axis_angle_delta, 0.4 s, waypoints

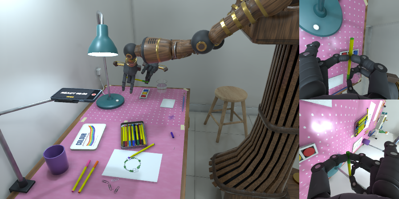R 633 -14 128, 19 81 -55, -20 58 79, 2, tips 0 -13 129, 23 90 139, 0 7 131, -23 89 139. L 721 -12 144, 21 -49 -85, -8 -87 49, 2, tips 0 13 130, 23 -79 144, 0 -7 130, -23 -86 142. Camera 386 1080 625, 18 -86 -48, -98 -19 -4

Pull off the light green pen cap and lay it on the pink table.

right position: -2.2 -0.1 -0.5; rotation: 0.02 0.93 0.36 0.2; gripper: 0.0; thumb: 0.0 1.0 -0.6; index: 0.0 -0.5 0.2; middle: 0.0 -1.5 -1.0; ring: 0.0 -0.3 0.2
left position: 0.2 0.0 0.2; rotation: 0.00 -0.90 0.44 0.3; gripper: 0.0; thumb: 0.0 -1.3 -0.8; index: 0.0 0.1 0.1; middle: 0.0 1.9 -1.4; ring: 0.0 -0.3 -0.2
